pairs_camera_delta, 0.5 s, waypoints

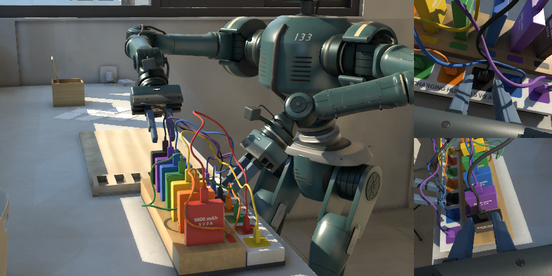R -94 -6 1183, 20 84 -51, -96 7 -26, 27. L 48 95 1114, -68 73 -1, -27 -24 93, 30. Base. Camera 431, 1 -97 -25

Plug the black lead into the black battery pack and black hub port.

R: position x=-44 y=-80 z=+50 rotation rx=-0.2 ry=+0.3 rz=+0.4 | L: position x=+97 y=-44 z=+8 rotation rx=+1.3 ry=+9.7 rz=-12.8 | base forward=+0 left=+0 turn_left=+0.0
